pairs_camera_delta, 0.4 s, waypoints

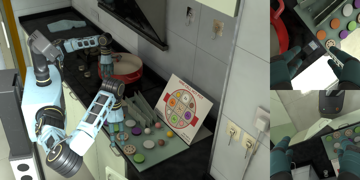R -80 169 1276, 0 82 58, -20 -57 80, 112, tips 19 -66 131, 19 66 131, -19 66 131, -19 -66 131. L -162 -87 1885, 3 91 42, -12 42 -90, 66, tips 19 41 131, 19 -41 131, -19 -41 131, -19 41 131. Base. Camera 1213, 0 -82 -58

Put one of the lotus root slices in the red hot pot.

R: position x=+0 y=+0 z=+0 rotation rx=-0.1 ry=+0.0 rz=+0.0 thumb thumb_x=+0 thumb_y=+0 thumb_z=+0 index index_x=+0 index_y=+0 index_z=+0 middle middle_x=+0 middle_y=+0 middle_z=+0 ring ring_x=+0 ring_y=+0 ring_z=+0 | L: position x=+65 y=+104 z=-69 rotation rx=-12.8 ry=+50.8 rz=+17.4 grip=+1 thumb thumb_x=+0 thumb_y=+0 thumb_z=+0 index index_x=+0 index_y=+0 index_z=+0 middle middle_x=+0 middle_y=+0 middle_z=+0 ring ring_x=+0 ring_y=+1 ring_z=+0 | base forward=+0 left=+0 turn_left=+0.0
